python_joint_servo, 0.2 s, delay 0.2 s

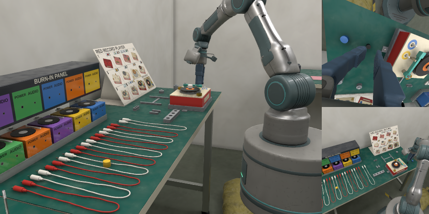R joints 52 33 86 8 70 -50, 408 -422 72, 1 20 -98, 9 98 20, 24. Torso joints 18. Base. Camera 205 1051 382, 26 -92 -29, -96 -27 -1
arm.servo_j([0.900, 0.569, 1.508, 0.144, 1.217, -0.872])
arm.gripper.move(0.024)
torso.move(0.018)
base.move(0.000, 0.000, 0.000)

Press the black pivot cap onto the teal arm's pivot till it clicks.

arm.servo_j([0.901, 0.598, 1.539, 0.143, 1.151, -0.881])
